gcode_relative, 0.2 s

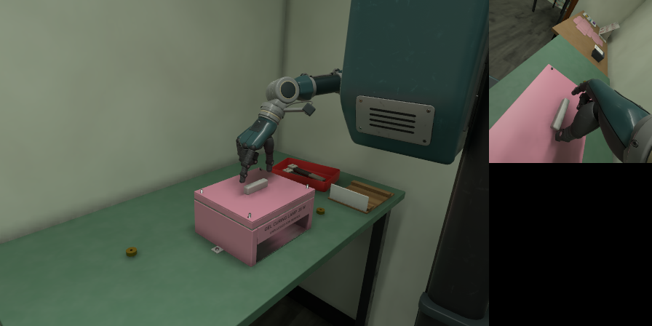R 396 -66 974, 0 0 -100, 6 100 0, 60, tips 15 -4 124, 15 99 125, 7 44 72, -10 41 61, -21 38 58. Camera -114 592 1322, 60 -71 -36, -76 -65 3

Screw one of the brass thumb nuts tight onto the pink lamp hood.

G91 G1 X-0.1 Y-0.2 Z3.9 A0.0 B0.0 C0.0 S60.2
M100 (ring) 0.1 0.1 2.3
M100 (little) -0.3 1.0 0.6
